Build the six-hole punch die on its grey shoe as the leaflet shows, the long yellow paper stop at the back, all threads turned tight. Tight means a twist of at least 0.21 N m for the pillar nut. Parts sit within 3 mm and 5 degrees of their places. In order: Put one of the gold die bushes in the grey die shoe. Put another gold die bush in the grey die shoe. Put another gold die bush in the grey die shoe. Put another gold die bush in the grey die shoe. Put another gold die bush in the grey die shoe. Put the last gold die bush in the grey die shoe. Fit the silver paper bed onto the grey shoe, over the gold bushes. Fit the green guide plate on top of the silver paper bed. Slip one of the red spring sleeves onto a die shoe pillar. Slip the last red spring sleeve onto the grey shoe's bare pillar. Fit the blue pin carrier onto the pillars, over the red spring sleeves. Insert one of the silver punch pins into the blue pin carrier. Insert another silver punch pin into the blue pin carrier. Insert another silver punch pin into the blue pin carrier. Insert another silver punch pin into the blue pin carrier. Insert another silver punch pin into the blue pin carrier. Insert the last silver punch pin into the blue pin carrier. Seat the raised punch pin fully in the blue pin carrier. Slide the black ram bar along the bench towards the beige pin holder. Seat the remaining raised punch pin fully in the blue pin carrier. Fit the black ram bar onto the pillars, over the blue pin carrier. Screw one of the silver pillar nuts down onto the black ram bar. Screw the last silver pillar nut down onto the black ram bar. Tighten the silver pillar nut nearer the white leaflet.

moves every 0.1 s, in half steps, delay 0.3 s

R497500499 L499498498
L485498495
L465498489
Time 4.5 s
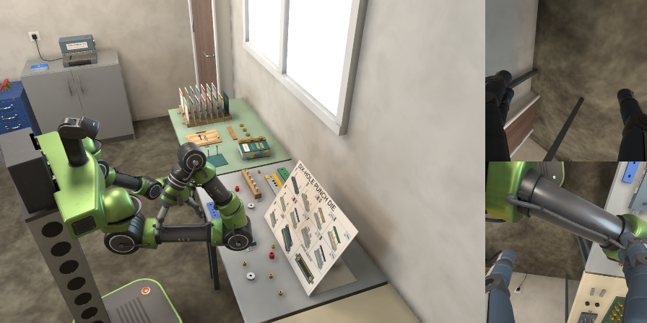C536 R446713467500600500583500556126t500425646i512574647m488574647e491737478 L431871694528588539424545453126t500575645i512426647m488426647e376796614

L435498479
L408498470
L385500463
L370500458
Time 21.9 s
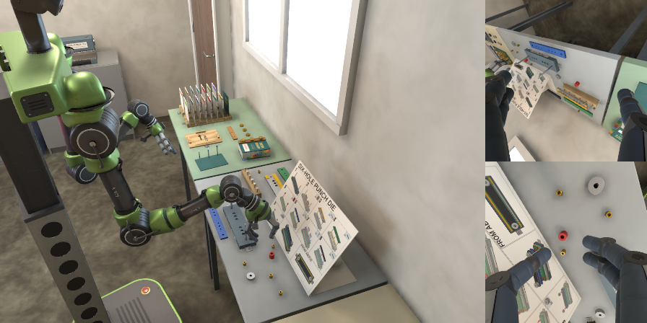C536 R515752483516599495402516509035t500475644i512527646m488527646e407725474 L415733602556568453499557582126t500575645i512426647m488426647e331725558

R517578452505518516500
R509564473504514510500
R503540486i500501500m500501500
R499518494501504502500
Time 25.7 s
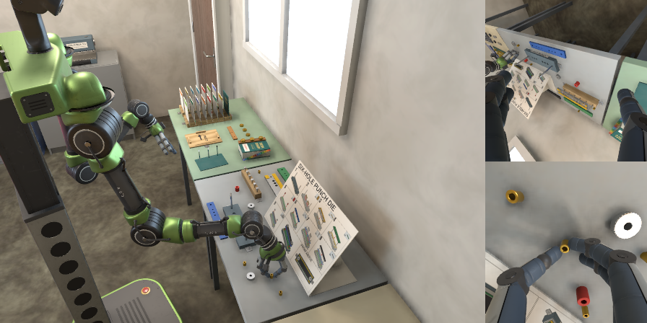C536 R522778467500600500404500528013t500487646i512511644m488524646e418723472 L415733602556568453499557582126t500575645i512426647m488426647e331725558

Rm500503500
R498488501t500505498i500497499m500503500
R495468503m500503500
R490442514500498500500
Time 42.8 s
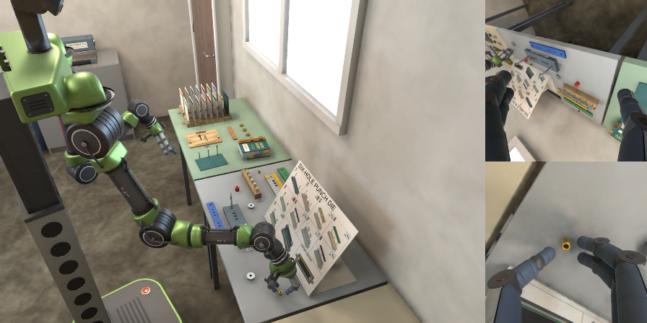C536 R529777449500600501410500544025t500479645i512521646m488521647e427720468 L415733602556568453499557582126t500575645i512426647m488426647e331725558

Rt500501500i500500501m500499500
Rt500502500i500498500m500498500
Rt500497501i500500501m500501501
Rt500502501i500496499m500503500
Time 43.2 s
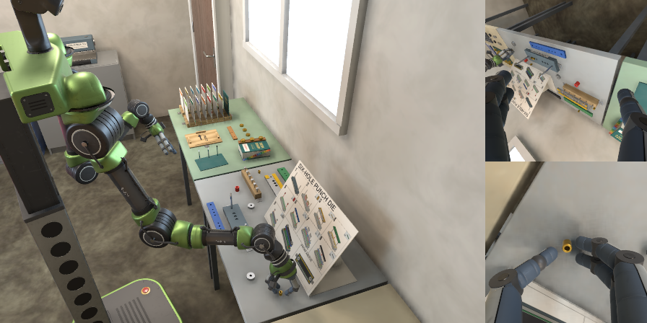C536 R529778449500600500410500544020t500481645i512520646m488518646e427720468 L415733602556568453499557582126t500575645i512426647m488426647e331725558

Ri500496499m500502500
Rt500502501m500502500
Rt500502501i500496499m500503500
hold
Rt500503500i500497499m500503500
Rt500503499i500497499m500503500
Rt500504499i500497499m500503500
Rm500503500
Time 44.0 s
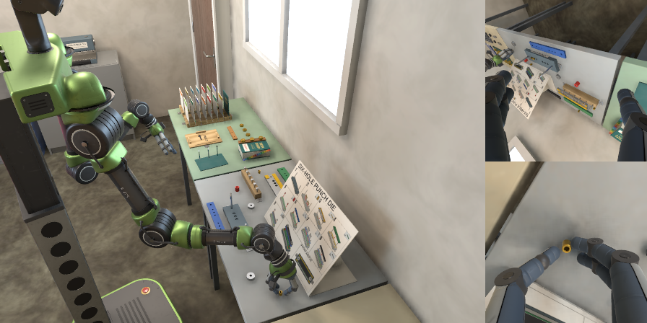C536 R529778449500600500410500544016t500484646i512514645m488521646e427720468 L415733602556568453499557582126t500575645i512426647m488426647e331725558

Rt500503500i500497500m500503501
Rm500503500
Rm500503500
Rt500503500
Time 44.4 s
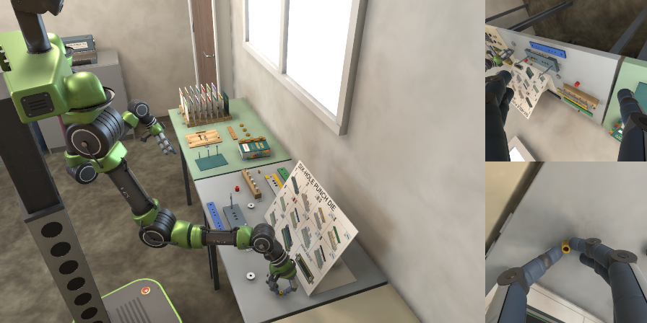C536 R529778449500600500410500544014t500488646i512512645m488525646e427720468 L415733602556568453499557582126t500575645i512426647m488426647e331725558

Rt500504499m500503500
R498496501t500504498m500503500
R497482502t500503499
R494464509500498500500
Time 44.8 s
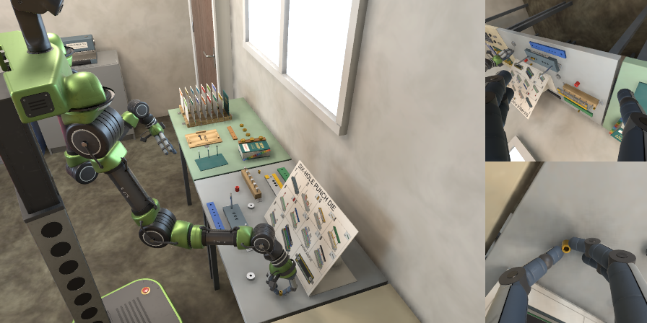C536 R529778449500600500410500544014t500488646i512512645m488528646e427720468 L415733602556568453499557582126t500575645i512426647m488426647e331725558

R485444526500496500500
R476432545500494500500
R465422569500490500500
R457418586500490500500
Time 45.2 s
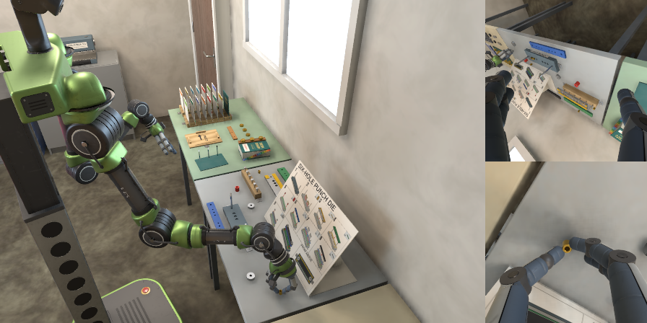C536 R529776449500600500410500544015t500489646i512512646m488530646e427720468 L415733602556568453499557582126t500575645i512426647m488426647e331725558

R451420599500488500500
R448424605500488500500
R445430612501488502500
R443436613501488502500
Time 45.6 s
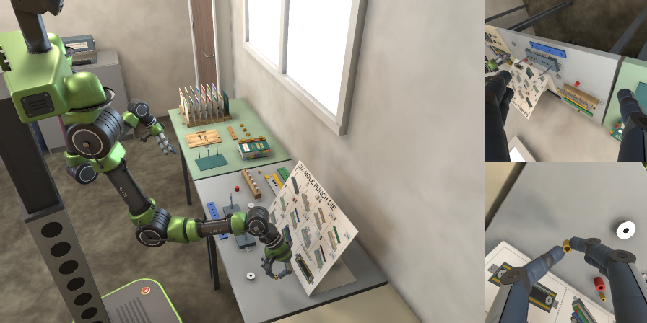C536 R524765458501600500408501540015t500489646i512512646m488530646e422722470 L415733602556568453499557582126t500575645i512426647m488426647e331725558

R442442616501488502500
R442448619501488502500
R440458620501488502500
R439468622501488502500
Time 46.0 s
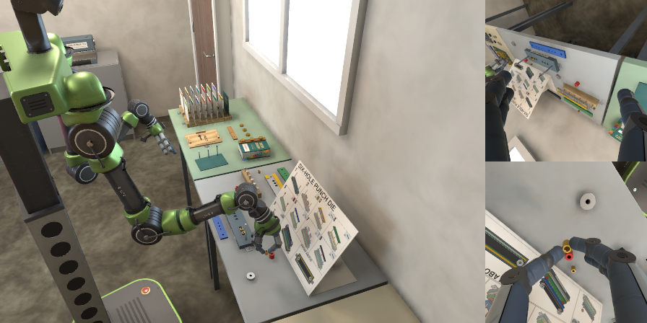C536 R516753476501600500406501534015t500489646i512512646m488530646e417723474 L415733602556568453499557582126t500575645i512426647m488426647e331725558

R439482622500488500500
R439494622502490499500
R442516616502490499500
R446538606503490501500
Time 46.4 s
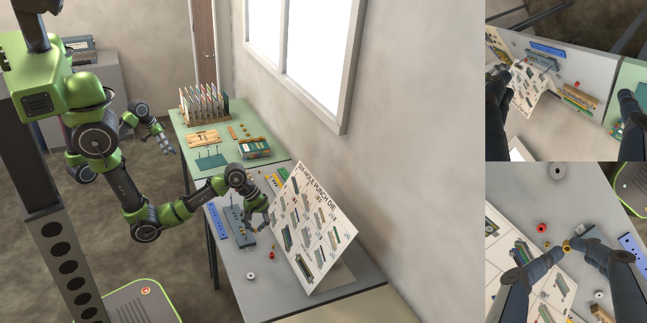C536 R506746498500600499404500526015t500489646i512512646m488530646e413724478 L415733602556568453499557582126t500575645i512426647m488426647e331725558

R454564590501488502500
R463586573501488502500
R474600549500490500500
R482604532502490499500
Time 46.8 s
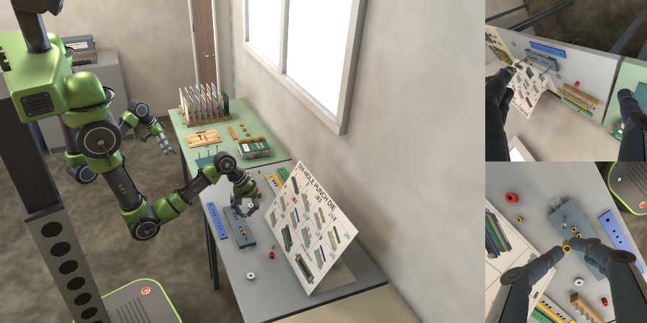C536 R498748515501600500402501521015t500489646i512512646m488530646e411724479 L415733603556568453499557582126t500575645i512426647m488426647e331725558

R489592516
R494572506
R497544502
R498522501500498500500
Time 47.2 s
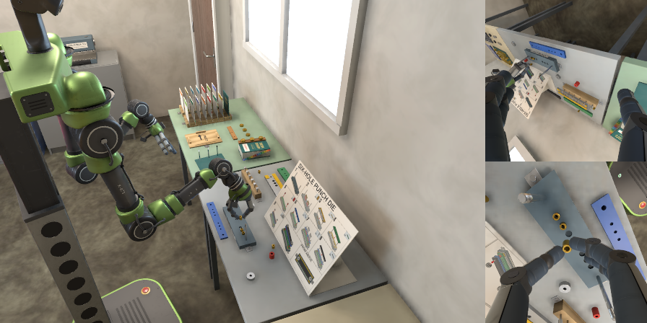C536 R494762525500600499401500515015t500489646i512512646m488530646e407724479 L415733603556568453499557582126t500575645i512426647m488426647e331725558

hold
R499500498
hold
hold
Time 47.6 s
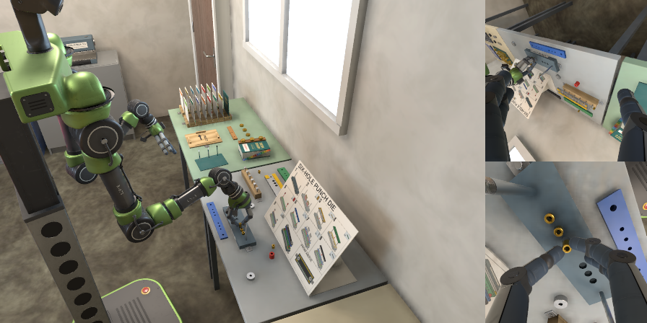C536 R493772526501600500401501514015t500489646i512512646m488530646e406725478 L415733602556568453499557582126t500575645i512426647m488426647e331725558

R501500497
R500502496
R501504497
R499504498
R500504500
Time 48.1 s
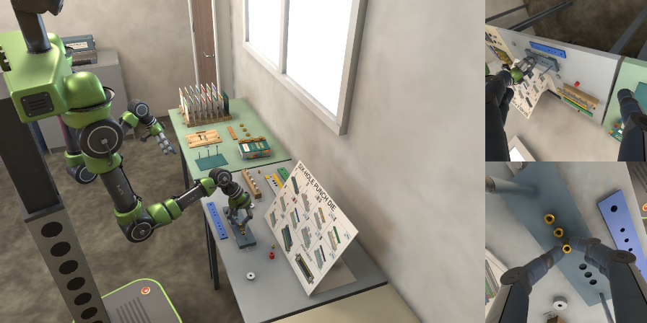C536 R493772526500600500401500513015t500489646i512512646m488530646e406725478 L415733603556568453499557582126t500575645i512426647m488426647e331725558

R500504500
R500506500
hold
R497504499
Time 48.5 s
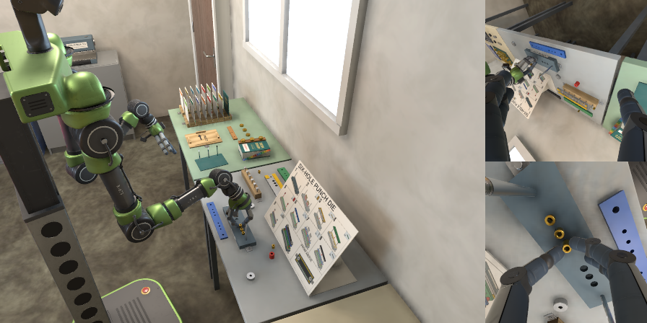C536 R493773525500600500401500513015t500489646i512512646m488530646e406725478 L415733603556568453499557582126t500575645i512426647m488426647e331725558

hold
hold
hold
R499500498t500500499i500498499m500502500
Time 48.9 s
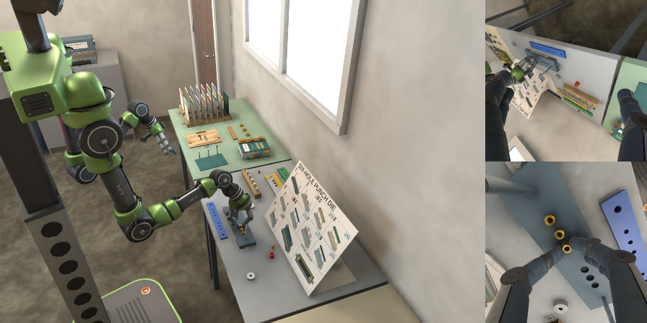C536 R494774526500600500401500513015t500489646i512512646m488530646e406725478 L415733603556568453499557582126t500575645i512426647m488426647e331725558

Rt500500499i500499500m500501500
Rt500499500i500501500
R499496498t500498500i500502500m500502500
R499480498t500497500i500504500m500503500
